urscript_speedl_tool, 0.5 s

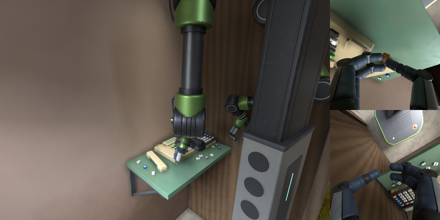R 424 464 893, 0 100 0, -97 0 -26, 18, tips 0 -18 130, 12 17 131, -12 17 130. L 58 536 804, -28 94 18, -19 13 -97, 2, tips 0 10 129, 12 -13 132, -12 -6 129. Base. Camera 1392, 0 30 95, 100 0 0

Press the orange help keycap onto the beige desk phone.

speedl(in_tool([0.000, 0.000, 0.000, 0.00, 0.00, 0.00]), a=5) # right
rq_move(218) # right
set_thumb([0.000, 0.000, 0.000]) # right
set_index([0.000, 0.000, 0.000]) # right
set_middle([0.000, 0.000, 0.000]) # right
speedl(in_tool([0.056, -0.204, 0.009, 0.55, 0.23, 1.83]), a=5) # left
rq_move(255) # left
set_thumb([0.000, 0.000, 0.000]) # left
set_index([0.000, 0.002, -0.002]) # left
set_middle([0.000, 0.000, 0.000]) # left
set_base([0.000, 0.000, 0.000])
